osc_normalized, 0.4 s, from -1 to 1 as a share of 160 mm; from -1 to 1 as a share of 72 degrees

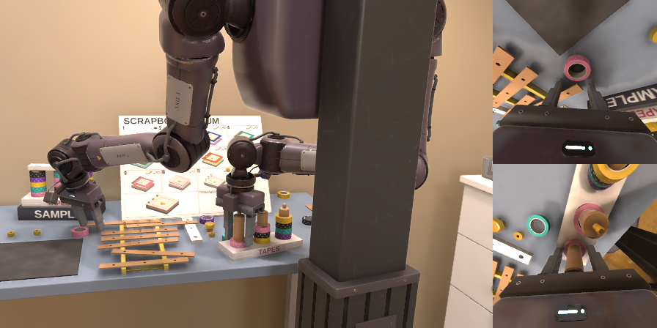R 287 39 41, 0 0 -100, -88 -47 0, 51. L 551 346 18, 21 -27 -94, 79 62 0, 50. Base. Camera -691 471 472, 89 -40 -23, -41 -91 4

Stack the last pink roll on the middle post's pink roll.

[0.000, 0.000, 0.000, 0.000, 0.000, 0.000, 0.08, -0.039, 0.048, -0.002, 0.004, -0.005, 0.000, 0.08, 0.000, 0.000, 0.000]
